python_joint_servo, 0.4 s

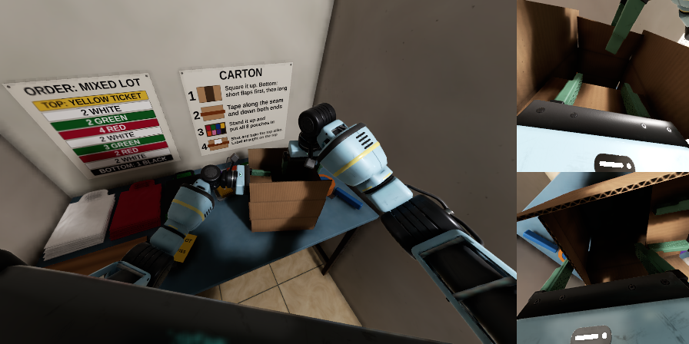R joints 75 7 -49 70 46 -105 33, 574 -68 254, 20 3 -98, -20 98 -1, 110. L joints 41 11 -18 71 94 -67 106, 555 43 200, 21 -97 -15, -98 -22 0, 70. Torso joints 517. Base. Head 9 41. Camera 94 12 650, 74 11 -66, 15 -99 0
right.servo_j([1.309, 0.117, -0.861, 1.226, 0.796, -1.831, 0.571])
right.gripper.move(0.110)
left.servo_j([0.717, 0.185, -0.309, 1.242, 1.644, -1.169, 1.851])
left.gripper.move(0.070)
torso.move(0.517)
base.move(0.000, 0.000, 0.000)
head.move(0.149, 0.721)

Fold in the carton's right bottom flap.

right.servo_j([1.271, 0.034, -0.900, 1.177, 0.749, -1.770, 0.614])
left.servo_j([0.718, 0.180, -0.311, 1.237, 1.643, -1.166, 1.851])
base.move(0.000, 0.000, 0.001)
head.move(0.152, 0.723)
